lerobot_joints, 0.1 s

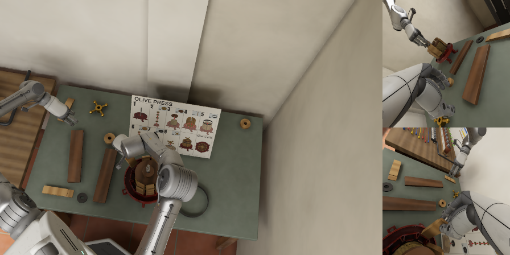R joints 122 18 -127 90 -40 17 156, 532 156 234, 12 -21 -97, 17 97 -19, 5, tips 16 37 134, 26 58 135, 6 58 136, -11 47 60. L joints 21 83 -30 88 132 -65 -100, 533 510 134, 26 -13 -96, -2 99 -14, 48, tips 13 -19 134, 26 -83 135, 6 -83 136, -11 -44 71. Torso joints 761. Base. Camera 110 -270 1769, 41 16 -90, 56 -82 11
{"right_j1.pos": 122.2, "right_j2.pos": 17.7, "right_j3.pos": -126.6, "right_j4.pos": 89.9, "right_j5.pos": -39.9, "right_j6.pos": 16.8, "right_j7.pos": 155.7, "right_grip.pos": 5, "right_thumb_x.pos": 16.4, "right_thumb_y.pos": 37.2, "right_thumb_z.pos": 134.1, "right_index_x.pos": 26.0, "right_index_y.pos": 58.4, "right_index_z.pos": 135.2, "right_middle_x.pos": 6.4, "right_middle_y.pos": 58.2, "right_middle_z.pos": 135.9, "right_ring_x.pos": -10.6, "right_ring_y.pos": 46.7, "right_ring_z.pos": 60.3, "left_j1.pos": 21.5, "left_j2.pos": 83.0, "left_j3.pos": -30.4, "left_j4.pos": 88.2, "left_j5.pos": 132.1, "left_j6.pos": -64.8, "left_j7.pos": -100.4, "left_grip.pos": 46, "left_thumb_x.pos": 13.4, "left_thumb_y.pos": -19.0, "left_thumb_z.pos": 134.1, "left_index_x.pos": 25.8, "left_index_y.pos": -82.6, "left_index_z.pos": 135.3, "left_middle_x.pos": 6.4, "left_middle_y.pos": -83.0, "left_middle_z.pos": 135.5, "left_ring_x.pos": -10.6, "left_ring_y.pos": -43.8, "left_ring_z.pos": 71.0, "t1.pos": 760.8, "forward.pos": 0.0, "left.pos": 0.0, "turn_left.pos": 0.0}

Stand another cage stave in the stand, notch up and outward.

{"right_j1.pos": 122.2, "right_j2.pos": 17.7, "right_j3.pos": -126.6, "right_j4.pos": 89.8, "right_j5.pos": -39.9, "right_j6.pos": 16.8, "right_j7.pos": 155.7, "right_grip.pos": 0, "right_thumb_x.pos": 13.4, "right_thumb_y.pos": 53.2, "right_thumb_z.pos": 128.1, "right_index_x.pos": 23.5, "right_index_y.pos": 50.1, "right_index_z.pos": 132.4, "right_middle_x.pos": 6.1, "right_middle_y.pos": 50.7, "right_middle_z.pos": 131.4, "right_ring_x.pos": -10.6, "right_ring_y.pos": 46.7, "right_ring_z.pos": 60.3, "left_j1.pos": 28.4, "left_j2.pos": 79.1, "left_j3.pos": -36.0, "left_j4.pos": 76.7, "left_j5.pos": 126.8, "left_j6.pos": -69.1, "left_j7.pos": -92.7, "left_grip.pos": 46, "left_thumb_x.pos": 13.0, "left_thumb_y.pos": -18.5, "left_thumb_z.pos": 134.3, "left_index_x.pos": 25.8, "left_index_y.pos": -82.5, "left_index_z.pos": 135.3, "left_middle_x.pos": 6.3, "left_middle_y.pos": -83.0, "left_middle_z.pos": 135.6, "left_ring_x.pos": -10.6, "left_ring_y.pos": -43.8, "left_ring_z.pos": 71.1, "t1.pos": 761.4, "forward.pos": 0.0, "left.pos": 0.1, "turn_left.pos": 0.0}
